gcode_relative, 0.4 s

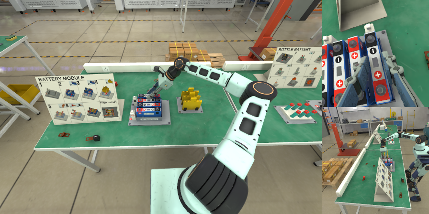R 555 180 917, 0 64 -77, 100 -1 0, 30. Base. Camera -4 132 1488, 62 -3 -78, -4 -100 0

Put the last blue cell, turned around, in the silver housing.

G91 G1 X-0.3 Y-3.5 Z37.0 A0.1 B0.0 C-1.4 S30.6
